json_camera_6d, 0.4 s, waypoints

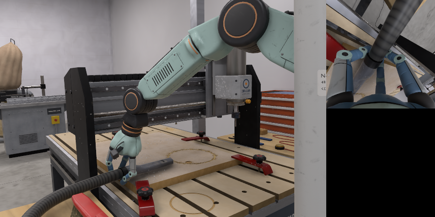R -142 204 838, -31 90 31, -66 -44 61, 13, tips 0 -32 146, 5 2 147, -5 2 147. Camera 359, -3 -99 -13
{"arm": {"position": [-0.142, 0.204, 0.838], "rotation": [-0.683, 0.018, -0.730, -0.661, -0.441, 0.607], "gripper": 0.013, "thumb": [0.000, -0.032, 0.146], "index": [0.005, 0.002, 0.147], "middle": [-0.005, 0.002, 0.147]}}

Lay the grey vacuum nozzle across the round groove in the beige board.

{"arm": {"position": [-0.168, 0.145, 0.803], "rotation": [-0.654, -0.002, -0.757, -0.678, -0.442, 0.587], "gripper": 0.022, "thumb": [0.000, -0.011, 0.139], "index": [-0.020, -0.012, 0.127], "middle": [0.020, -0.012, 0.128]}}
